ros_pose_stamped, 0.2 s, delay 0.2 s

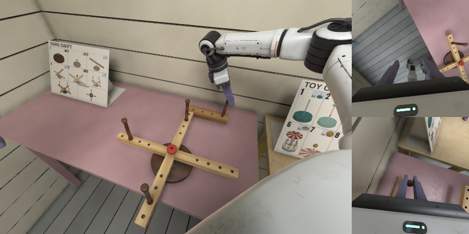R 460 -497 974, -29 -38 -88, -78 63 -1, 19. L 450 220 1140, -1 0 -100, 29 -96 0, 80. Base. Head -30 45. Camera 141 -40 1378, 61 -35 -71, -50 -87 0
right_pose: {position: {x: 0.4595, y: -0.4966, z: 0.9742}, orientation: {x: 0.415, y: -0.875, z: 0.113, w: 0.221}}
right_gripper: {position: 0.0187}
left_pose: {position: {x: 0.4500, y: 0.2197, z: 1.1398}, orientation: {x: -0.989, y: -0.149, z: 0.003, w: 0.001}}
left_gripper: {position: 0.0796}
base: {forward: 0.0000, left: 0.0000, turn_left: 0.000}
head: {pan: -0.519, tilt: 0.786}

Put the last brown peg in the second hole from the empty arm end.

right_pose: {position: {x: 0.3922, y: -0.4302, z: 0.9992}, orientation: {x: 0.309, y: -0.920, z: 0.080, w: 0.226}}
right_gripper: {position: 0.0000}
left_pose: {position: {x: 0.4499, y: 0.2194, z: 1.1399}, orientation: {x: -0.989, y: -0.149, z: 0.002, w: 0.001}}
head: {pan: -0.517, tilt: 0.786}
